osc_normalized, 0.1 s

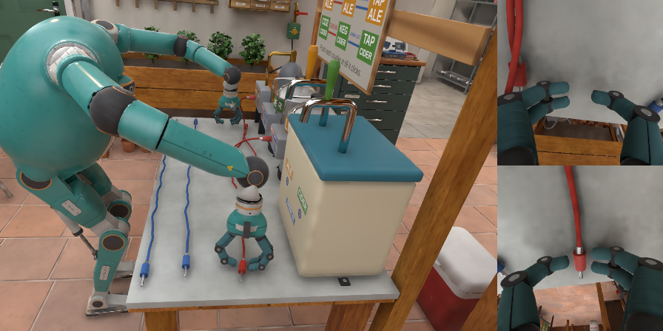R 443 -660 768, -6 -20 -98, 96 -28 0, 28, tips 0 -23 129, 12 22 130, -12 22 131. L 562 172 777, 0 20 -98, -100 0 0, 28, tips 0 24 129, 12 -22 130, -12 -22 131. Base. Camera 276 -1194 1359, 25 83 -49, 97 -24 8

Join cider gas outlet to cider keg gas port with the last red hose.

[0.000, 0.000, -0.011, 0.000, 0.000, 0.000, 0.54, 0.000, 0.000, 0.000, 0.000, 0.000, 0.000, 0.000, 0.000, 0.000, 0.002, -0.001, -0.026, 0.000, 0.000, 0.000, 0.55, 0.000, 0.000, 0.000, 0.000, 0.000, 0.000, 0.000, 0.000, 0.000, 0.000, 0.000, 0.000]
